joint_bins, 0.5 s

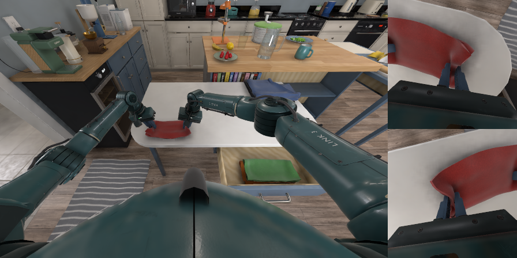R joints 76 -1 -102 44 -85 57 -136, 582 43 819, 11 25 -96, -1 97 25, 12. L joints 47 28 -40 66 57 -84 20, 578 224 823, 12 -25 -96, 0 97 -25, 12. Torso joints 415. Base. Head 0 49. Camera 106 0 1340, 66 0 -75, 0 -100 0

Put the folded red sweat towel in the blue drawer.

132 131 128 135 128 131 132 15 128 130 129 134 129 124 131 14 128 128 128 128 128 128
